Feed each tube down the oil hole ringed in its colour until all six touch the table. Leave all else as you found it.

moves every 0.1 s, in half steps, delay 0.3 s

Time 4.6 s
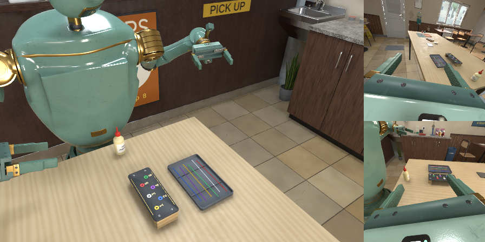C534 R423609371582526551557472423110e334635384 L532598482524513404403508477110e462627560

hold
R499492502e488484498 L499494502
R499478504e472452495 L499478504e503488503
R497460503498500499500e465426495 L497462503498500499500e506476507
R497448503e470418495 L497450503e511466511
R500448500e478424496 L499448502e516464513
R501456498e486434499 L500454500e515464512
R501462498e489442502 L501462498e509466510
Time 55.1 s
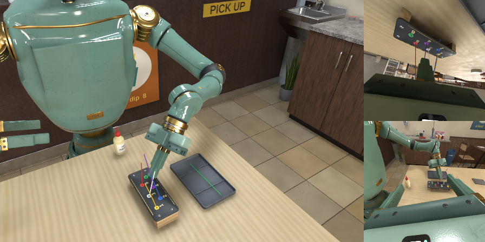C534 R423591371582526551557472423110e324604383 L481630374459570441582500443000e529605473

L500526506496502494500
L500520504
L501512503496500499500
L501504503498500499500
hold
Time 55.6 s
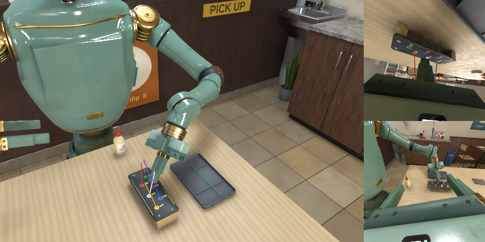C534 R423591371582526551557472423110e324604383 L481637375462569439582495443000e528609476

hold
hold
L500500500500500500513
hold
hold
hold
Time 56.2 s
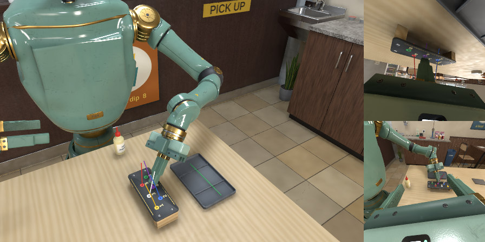C534 R423591371582526551557472423110e324604383 L481637375462569439582494443004e528609476

L507494509499502497500
L520484521495504490500
L535480526489512474500
L547482527481524454500
L553486523481532439500
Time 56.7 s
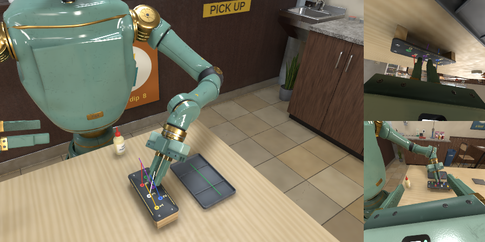C534 R423591371582526551557472423110e324604383 L482637376463569438581492442013e529608478

L553490518482536431500
L553492514487540428500
L553494512494542427500
L550498511500542427497
L548498508505544427500
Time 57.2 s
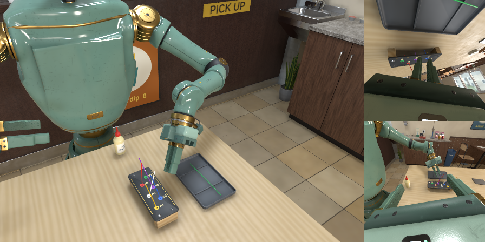C534 R423591371582526551557472423110e324604383 L495633382482572433549448430013e535602485

L548500508510544429500
L547504507516546431500
L543508504522548433500
L540512503527550435500
L538516502533550438500
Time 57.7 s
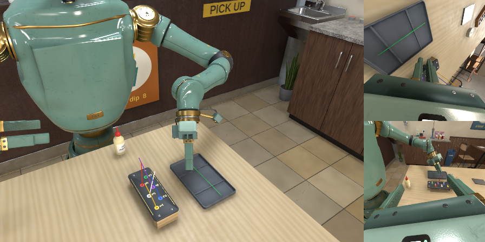C534 R423591371582526551557472423110e324604383 L508633384507577437477440424010e537596483

L535522503536550441500
L527528502531540454500
L516532502521524474500
L507526503511512489500
hold
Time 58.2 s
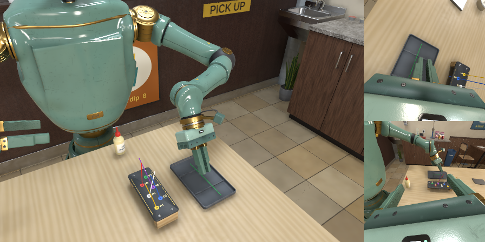C534 R423591371582526551557472423110e324604383 L519638384528582450422489439010e536592476

L499502502
hold
L500500500
L502504501
L505514504500498500500
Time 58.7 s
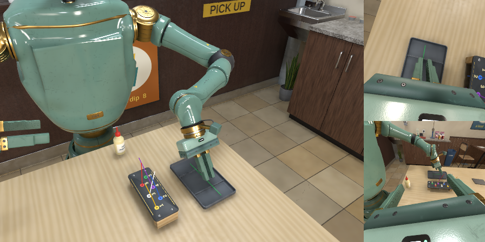C534 R423591371582526551557472423110e324604383 L520643384531583453416500445010e536593475

L505520504500496500500
L503520503
L500516500
L500512500
L499508502
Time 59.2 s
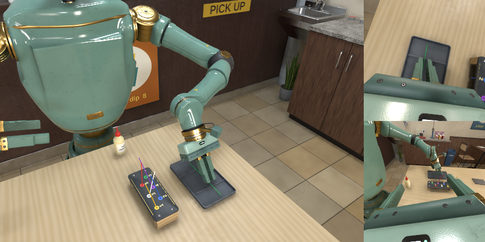C534 R423591371582526551557472423110e324604383 L521646385532583454417500444010e535595475

hold
hold
L500502500500500500490
hold
hold
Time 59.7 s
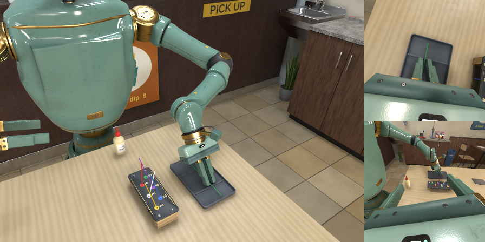C534 R423591371582526551557472423110e324604383 L521648385532583453418500443010e535595476

hold
L499500502
L499494502
L500484500
L500472500
L500470500
L500478500
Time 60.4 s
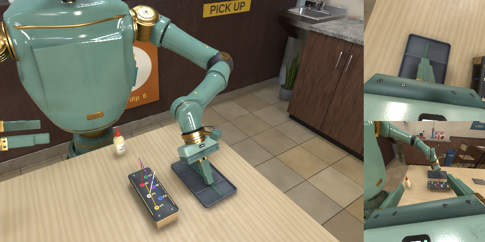C534 R424591371582526551557472423110e324604383 L521647385532583453417500444000e535595476

hold
hold
hold
L496488500489488511500
L487474501480476524500
L476466501472464539500
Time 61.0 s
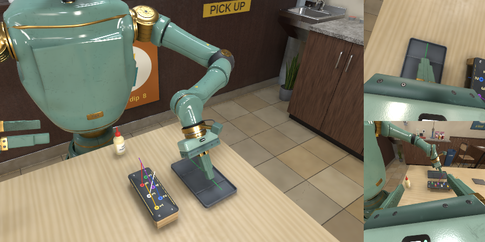C534 R423591371582526551557472423110e324604383 L521643385532583453417500443000e536593475

L461464500468456550500
L451466498469452557500
L447470499472452560500
L445474498477454564500
L443476497483456566500
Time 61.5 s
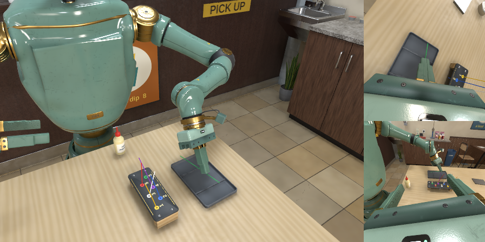C534 R423591371582526551557472423110e324604383 L515635385520580444443463427000e537594481

L441478498489456567500
L437480497493458568500
L437482497497458568500
L434484498503460570500
L435486496509460570500
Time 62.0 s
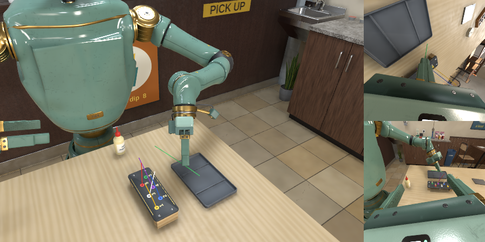C534 R423591371582526551557472423110e324604383 L500629385497577436509436423000e536598483

L435488496516462570500
L435490496521464568500
L439494496525466563500
L457506496519476544500
L472516495510488523500
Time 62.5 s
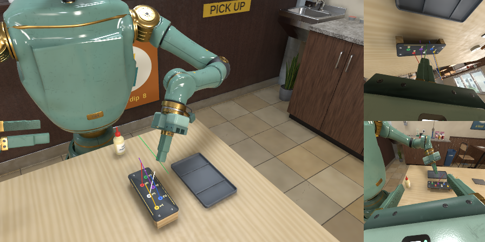C534 R423591371582526551557472423110e324604383 L483625384471572437569471434000e533603479

L487514499503496510500
hold
hold
hold
L498504499
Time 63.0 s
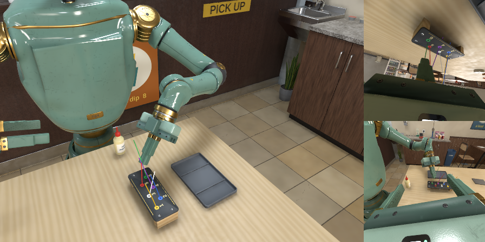C534 R423591371582526551557472423110e324604383 L474627383460570441583500444000e530606478

L498506499
L497508501
L499510502
L501512503
L501514503
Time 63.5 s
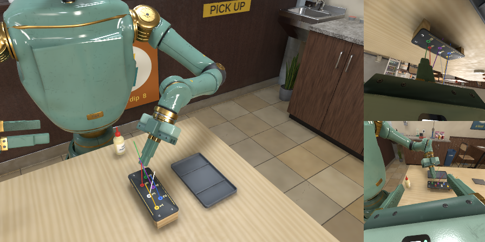C534 R423591371582526551557472423110e324604383 L474628383460570441583500444000e530606478

L502520505
L502526505499500502500
L502528505497500503500
L502526505
L502520505
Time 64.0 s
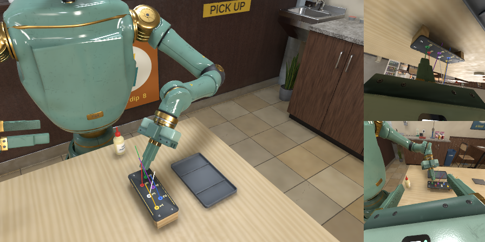C534 R423591371582526551557472423110e324604383 L474633384459570441583501444000e529609480

L501512503
hold
hold
L499500502500500500513
hold
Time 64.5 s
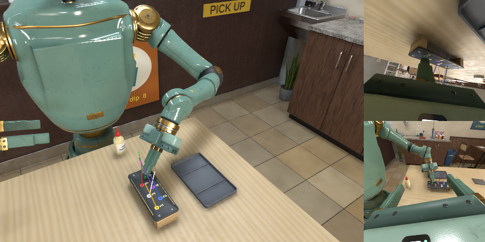C534 R423591371582526551557472423110e324604383 L475638384459568440583500444000e529611482

hold
hold
L503496503
L514486520
L525474540
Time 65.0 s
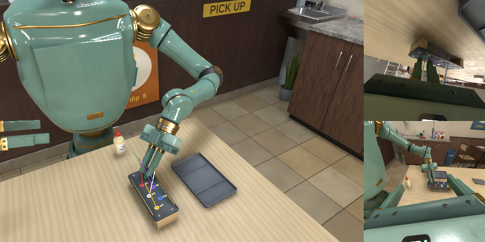C534 R423591371582526551557472423110e324604383 L475638384459568440583501444013e529611482

L538456558503500499500
L543442566503500499540
L538442558503500499540
L527454541503502499540
L514474520500502500540
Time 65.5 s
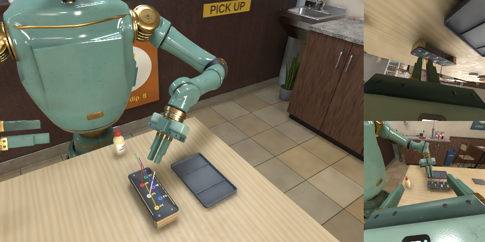C534 R423591371582526551557472423110e324604383 L483629395460569440583500444034e536603493

L503490508500500500540
L499498502500500500511
hold
hold
hold
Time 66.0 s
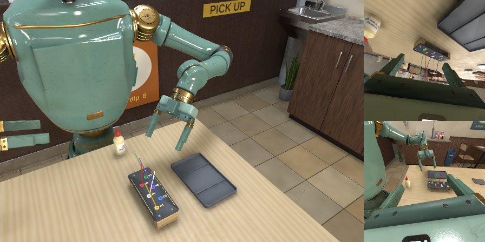C534 R423591371582526551557472423110e324604383 L486623401460570441583500444100e539597498

hold
hold
hold
hold
hold
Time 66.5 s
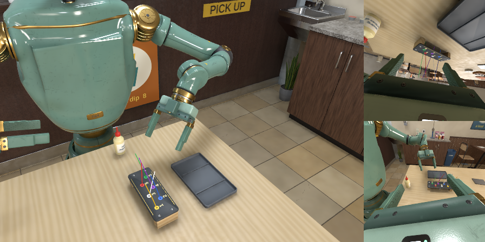C534 R423591371582526551557472423110e324604383 L486623401460570441582500443100e539597498

hold
hold
hold
hold
hold
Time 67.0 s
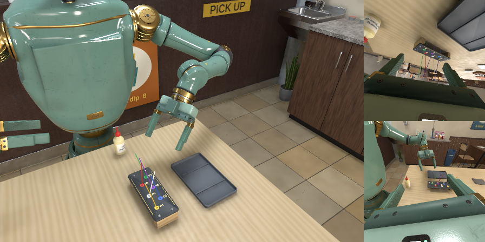C534 R423591371582526551557472423110e324604383 L486623401460570441582500443100e539597498

done
